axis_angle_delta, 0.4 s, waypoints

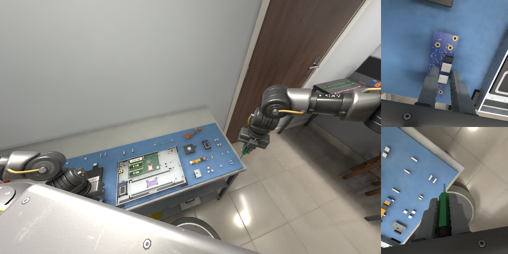R 506 -159 167, 0 0 -100, -15 -99 0, 16. L 171 463 41, 0 0 -100, 53 -85 0, 19. Base. Head 14 48. Camera 127 19 692, 65 16 -74, 24 -97 0

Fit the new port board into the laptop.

right position: 0.0 0.0 0.0; gripper: 0.0
left position: 0.0 0.0 -0.8; rotation: -0.75 -0.43 -0.50 0.1
base: 0.0 0.0 0.0
head: -0.1 0.0
